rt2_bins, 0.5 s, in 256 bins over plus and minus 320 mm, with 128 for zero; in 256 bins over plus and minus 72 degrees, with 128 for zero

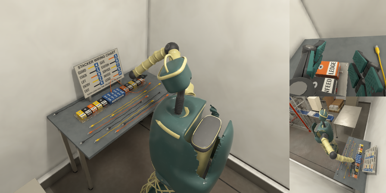R 771 -723 1001, 11 -87 -47, -89 12 -44, 60. Base. Camera -263 829 2212, 42 -65 -63, -83 -55 1

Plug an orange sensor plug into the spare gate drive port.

0 118 103 107 116 169 139 119 128 128 128
